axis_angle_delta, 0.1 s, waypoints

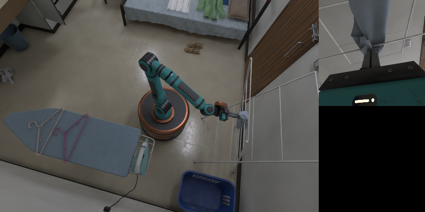R 175 561 1055, -14 98 -17, -99 -14 0, 2. Camera 750 101 2223, -39 -8 -92, -25 97 2

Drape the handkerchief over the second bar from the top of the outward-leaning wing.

position: 0.1 0.4 -5.0; rotation: 0.98 0.17 -0.02 3.1; gripper: 0.0
